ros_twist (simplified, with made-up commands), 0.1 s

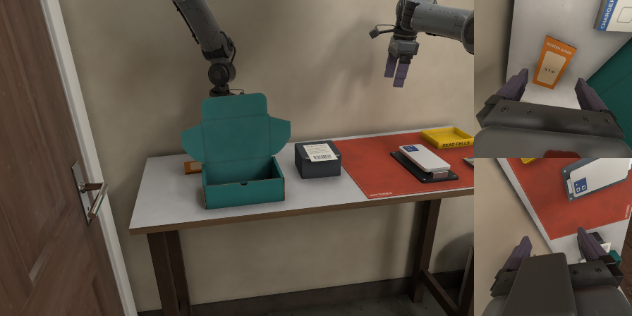R 513 -93 241, 4 12 -99, -100 -4 -5, 94. L 387 475 101, -6 18 -98, -88 -47 -3, 94. Base. Camera -739 235 565, 89 14 -43, 12 -99 -7

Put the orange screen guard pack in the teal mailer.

right_twist: {linear: {x: 0.000, y: 0.000, z: 0.000}, angular: {x: 0.00, y: 0.00, z: 0.00}}
right_gripper: {position: 0.094}
left_twist: {linear: {x: -0.002, y: 0.003, z: -0.096}, angular: {x: -0.16, y: 0.08, z: -0.66}}
left_gripper: {position: 0.094}
cmd_vel: {linear: {x: 0.000, y: 0.000}, angular: {z: 0.00}}
